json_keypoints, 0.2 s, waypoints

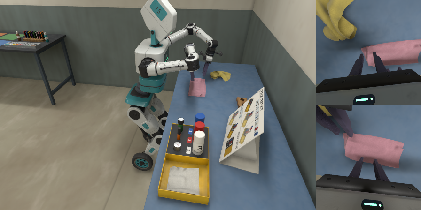R 353 67 75, 16 2 -99, 6 -100 -1, 40. L 440 172 73, -16 -1 -99, 6 -100 0, 37. Base. Camera 414 -1517 888, -18 80 -57, 98 21 -1
{"right": {"points": [334.1, 64.6, 193.8, 351.1, 96.5, 75.5, 354.9, 36.6, 75.1]}, "left": {"points": [458.5, 173.5, 191.1, 441.3, 144.1, 72.6, 437.9, 200.8, 72.6]}, "base": [0.0, 0.0, 0.000]}

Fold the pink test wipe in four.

{"right": {"points": [335.8, 28.8, 194.9, 352.6, 59.7, 76.3, 355.3, -0.2, 76.3]}, "left": {"points": [459.2, 174.0, 191.1, 442.1, 144.7, 72.5, 438.6, 201.5, 72.7]}}
